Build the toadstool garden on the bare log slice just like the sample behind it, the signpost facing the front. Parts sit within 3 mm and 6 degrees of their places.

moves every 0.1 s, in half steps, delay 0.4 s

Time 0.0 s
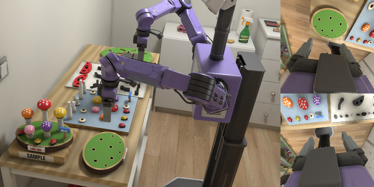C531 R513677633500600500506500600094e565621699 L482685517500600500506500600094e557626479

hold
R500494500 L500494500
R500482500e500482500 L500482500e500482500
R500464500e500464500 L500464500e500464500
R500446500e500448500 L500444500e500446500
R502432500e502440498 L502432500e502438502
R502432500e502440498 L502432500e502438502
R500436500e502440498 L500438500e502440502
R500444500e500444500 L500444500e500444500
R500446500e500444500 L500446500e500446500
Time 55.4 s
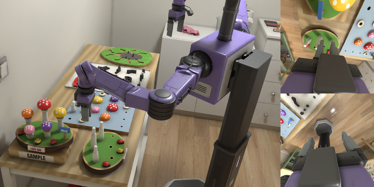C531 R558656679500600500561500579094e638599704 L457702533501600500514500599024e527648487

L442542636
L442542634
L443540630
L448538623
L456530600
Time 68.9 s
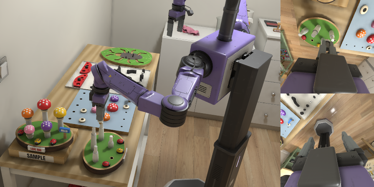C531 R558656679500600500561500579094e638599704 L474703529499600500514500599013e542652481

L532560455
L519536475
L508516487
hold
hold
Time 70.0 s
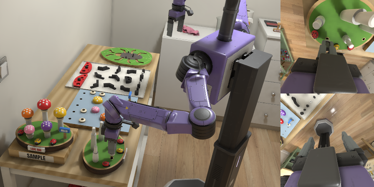C531 R558656679500600500561500579094e638599704 L488726508500600500514500599013e566661479

L500522500
hold
L500508500
hold
hold
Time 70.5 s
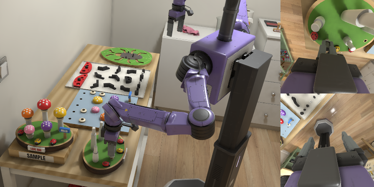C531 R558656679500600500561500579094e638599704 L487729508500600500514500599013e565661479

L500500500500500500511
hold
hold
hold
L502490500e504504501
L502472500e504500501
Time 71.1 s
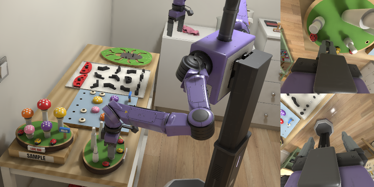C531 R558656679500600500561500579094e638599704 L487731508500600500514500599020e565662479

L499448504
L496426511
L487416528500500500503
L474412554
L459420582500500500504e421466497
L446430602e391470506
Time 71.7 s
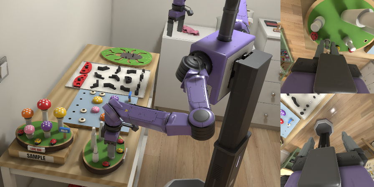C531 R558656679500600500561500579094e638599704 L487728508500600500514500599024e566662479

L434446612500500500504
L423462615
L419484616500500500504
L417506614
L417528614502500500504
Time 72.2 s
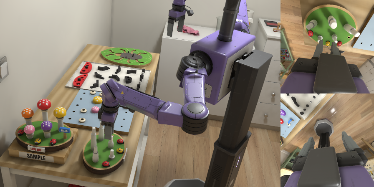C531 R558656679500600500561500579094e638599704 L482711519500600500514500599029e555655478

L420546610
L424560609502500500503
L427568605
L432570602
L435570596
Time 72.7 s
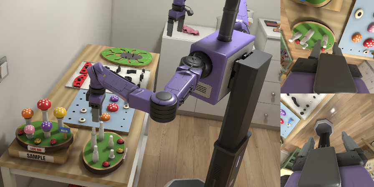C531 R558656679500600500561500579094e638600704 L466708542500600499514501599041e528650486

L445562584
L457550564
L470534542
hold
hold
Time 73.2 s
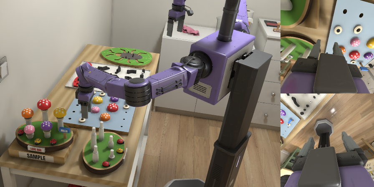C531 R558656679500600500561500579094e638600704 L452721563501600500514500599044e507647503

hold
hold
hold
L500510500
L500522500
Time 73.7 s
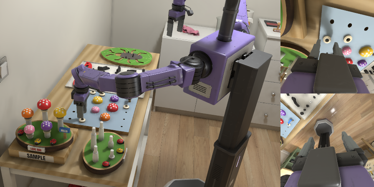C531 R558656679500600500561500579094e638600704 L446728572501600500514500599044e499647513

L500538498
L500546500
L500544498
L500536500
L500520500500500502500
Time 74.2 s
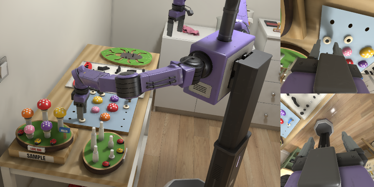C531 R558656679500600500561500579094e638600704 L446730572500600500514500599044e499648513

hold
hold
L502500500500500500460
L500500500500500500460
L500500500500500500460
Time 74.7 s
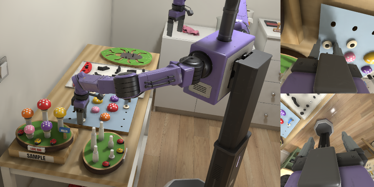C531 R558656679500600500561500579094e638600704 L446737572500600500514500599044e498649515

L500500500500500500490
L500500500500500500490
L500500500500500500490
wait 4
L502482498
L505464495500498500500
L514436480500492500500
L525418460500488500500
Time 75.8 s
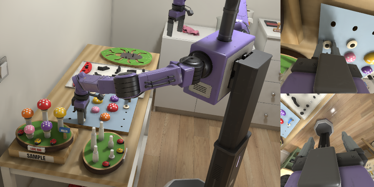C531 R558656679500600500561500579094e638600704 L446737572500600500514500599029e498649515

L539410438500482500500
L550412419500478500500
L558418409500474498500
L562424401498470498500
L564432397498468498500e595516421
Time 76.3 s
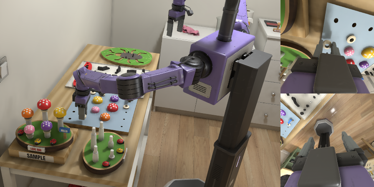C531 R558656679500600500561500579094e638600704 L448727569499600500510500600029e501647510

L567440394498468498500e604514427
L572452391498468498500
L574466387498466498500
L576490387498466498500
L576512387500468500500
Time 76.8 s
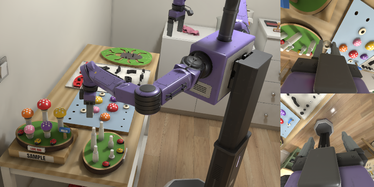C531 R558656679500600500561500579094e638600704 L460712551499600500491499600029e517649493

L574536391500470500500
L571552395500472500500
L565562404498476498500e605524490
L557564415498480498500e590526497
L544554435500486500500
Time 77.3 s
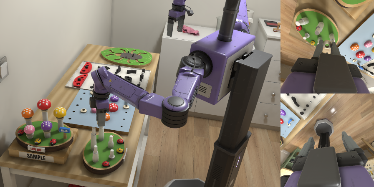C531 R558656679500600500561500579094e638599704 L474708528499600500469499595029e541652481

L533542451500490500500
L519524473
hold
hold
hold
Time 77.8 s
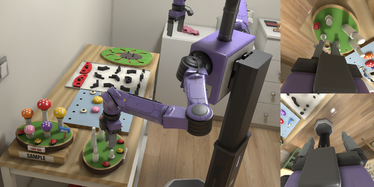C531 R558656679500600500561500579094e638599704 L486719511500600500455500589029e562657478

L498510500
L498520500
L498534500
L500542500
L500546500e497518504
L500546500e497518504
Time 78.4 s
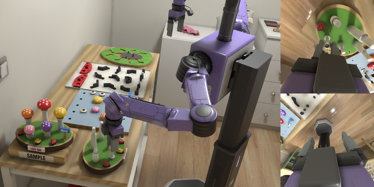C531 R558656679500600500561500579094e638599704 L488722508500600500454500589029e566658479

L500532500e497516504
hold
hold
hold
L500502500500500500512
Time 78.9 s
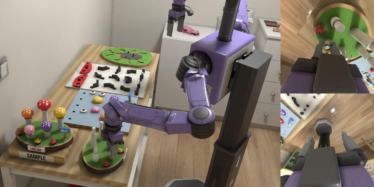C531 R558656679500600500561500579094e638599704 L487730508500600500454500589029e565660479

hold
hold
hold
L500496500
L502478500
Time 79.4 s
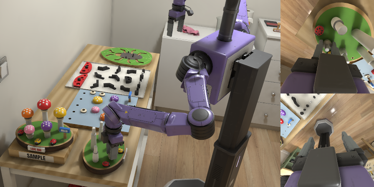C531 R558656679500600500561500579094e638599704 L487732508500600500454500589037e565661479

L502458502
L501434508
L499422518500504500500e497474495
L496426546500508500500e478476496
L491438578500514500500e456478496
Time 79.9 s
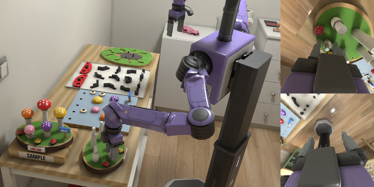C531 R558656679500600500561500579094e638599704 L488731508500600500454500589041e565661479

L487458611500518498500e425480499
L481474633500522498500e402480503
L477488646500526498500e380486514
L470498649500528500503
L460506647500530500500
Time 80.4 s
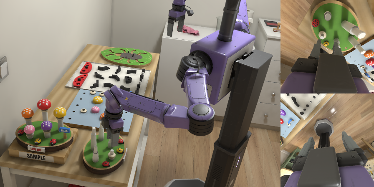C531 R558656679500600500561500579094e638599704 L487717516499600500458500591041e563656478

L449512641500532500500
L434518635502532500500
L423522629502532500500
L412528623502532502500
L407530618502532502500
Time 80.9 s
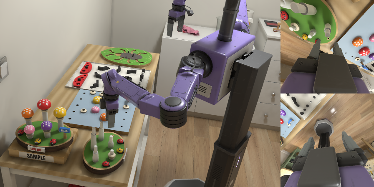C531 R558656679500600500561500579094e638599704 L481715544500600499475501597044e540653481

L403534615502530502500
L400536611502528502500
L400536607502524502500
L406534599502520502500e432502622
L423528580502516502500e450508603
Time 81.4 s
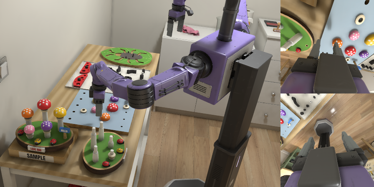C531 R558656679500600500561500579094e638599704 L465720570500600499497501600044e511647498

L443520559e467512575
L466510533502506502500
L482506513
hold
L496500499
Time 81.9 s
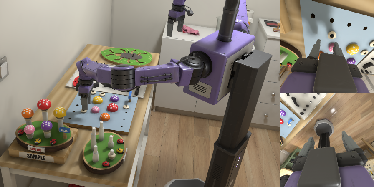C531 R558656679500600500561500579094e638600704 L448727590501600499512501599044e494646523

hold
hold
hold
L500510498
L502522498
L502538498
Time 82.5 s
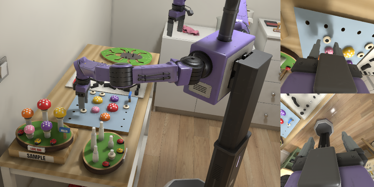C531 R558656679500600500561500579094e638599704 L444728593500600500514500599044e492646529

L500546500
L500542500
L500534500
L500520500
hold
hold
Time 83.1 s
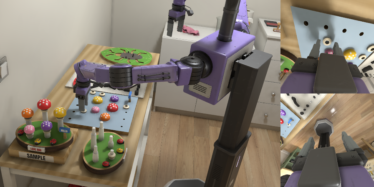C531 R558656679500600500561500579094e638599704 L445733592500600500514500599044e492648530

L500500500500500500460
L500500500500500500460
L500500500500500500469
hold
hold
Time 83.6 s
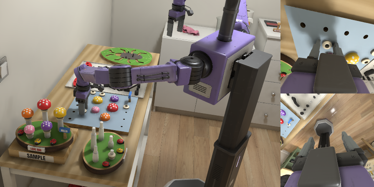C531 R558656679500600500561500579094e638599704 L445737592500600500514500599044e492649531

hold
L503480496
L507462493
L524440476e517482450
L544434455
L567436430
L584442411
L594452401
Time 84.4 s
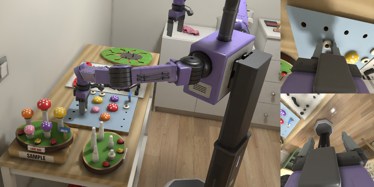C531 R558656679500600500561500579094e638599704 L445735592500600500514500599031e492648530

L599460395
L598464393
L598468391
L595472386e625530400
L589476382
